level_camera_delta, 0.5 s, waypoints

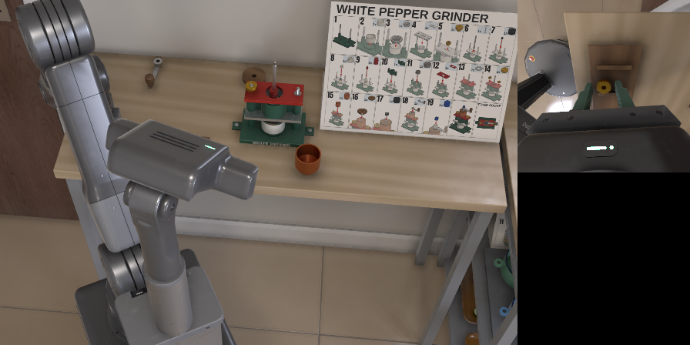R -336 1341 1067, 0 100 0, 0 0 100, 42. Base. Camera 1372, 1 80 59, 100 -1 0

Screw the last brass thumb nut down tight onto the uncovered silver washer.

R501500500500500500458
